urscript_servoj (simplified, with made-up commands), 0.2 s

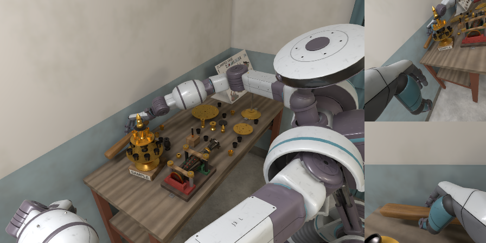R joints 105 38 -97 76 57 -27 81, 967 -120 115, 17 55 -82, 98 -21 6, 16, tips 22 33 153, 23 83 155, 9 56 78. L joints -42 111 54 84 129 -51 -53, 745 499 204, 0 0 -100, -64 76 0, 43, tips 21 -26 153, 30 -89 155, 5 -90 155. Torso joints 461. Base. Camera 113 775 983, 41 -72 -56, -89 -45 -7
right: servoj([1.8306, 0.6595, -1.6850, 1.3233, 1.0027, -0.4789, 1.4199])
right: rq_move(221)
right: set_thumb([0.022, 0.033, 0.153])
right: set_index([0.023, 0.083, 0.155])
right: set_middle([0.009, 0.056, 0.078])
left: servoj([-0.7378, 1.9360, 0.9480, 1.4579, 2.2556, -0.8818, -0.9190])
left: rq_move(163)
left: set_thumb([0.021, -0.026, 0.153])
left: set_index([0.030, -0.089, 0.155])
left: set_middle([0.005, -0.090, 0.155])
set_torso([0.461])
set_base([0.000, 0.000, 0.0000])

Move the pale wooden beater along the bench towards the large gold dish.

right: servoj([1.8394, 0.6629, -1.6882, 1.3277, 1.0187, -0.4796, 1.4109])
right: rq_move(253)
right: set_thumb([0.026, 0.058, 0.145])
right: set_index([0.027, 0.059, 0.147])
right: set_middle([0.009, 0.056, 0.079])
left: servoj([-0.7357, 1.9352, 0.9478, 1.4590, 2.2541, -0.8831, -0.9175])
left: rq_move(162)
left: set_thumb([0.021, -0.025, 0.153])
left: set_middle([0.005, -0.089, 0.155])
set_torso([0.460])
